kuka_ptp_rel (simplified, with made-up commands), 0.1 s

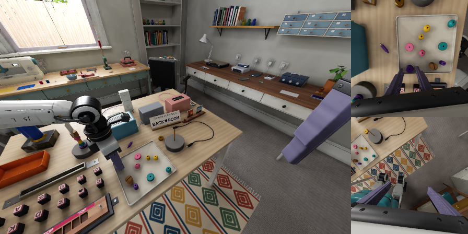R joints -8 132 47 118 -37 94 -128, 287 -237 310, 0 0 -100, 0 -100 0, 128. L joints 110 61 -117 121 -87 76 -161, 386 268 37, 0 0 -100, -62 -78 0, 42. Torso joints 211. Base. Head 6 38. Camera 156 9 473, 78 8 -62, 11 -99 0

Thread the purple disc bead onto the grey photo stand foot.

L: PTP_REL {A1 -0.12, A2 0.08, A3 -0.05, A4 0.11, A5 -0.17, A6 -0.10, A7 0.06}
